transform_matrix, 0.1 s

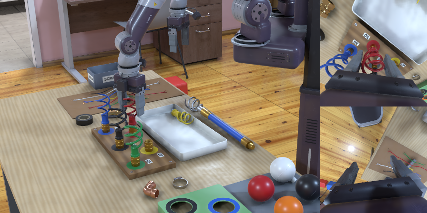R 413 27 178, 0 0 -100, 0 100 0, 94. L 346 513 109, 0 0 -100, -99 15 0, 61. Camera -513 1854 803, 45 -80 -40, -88 -47 -4
right matrix: -1.000 0.000 -0.002 0.413 0.000 1.000 -0.002 0.027 0.002 -0.002 -1.000 0.178; gripper: 0.094
left matrix: -0.151 -0.989 -0.003 0.346 -0.989 0.151 -0.003 0.513 0.004 0.002 -1.000 0.109; gripper: 0.061

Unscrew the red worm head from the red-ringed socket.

right matrix: -1.000 0.000 -0.001 0.413 0.000 1.000 -0.001 0.026 0.001 -0.001 -1.000 0.178
left matrix: -0.632 -0.775 -0.005 0.347 -0.775 0.632 -0.003 0.513 0.005 0.002 -1.000 0.109
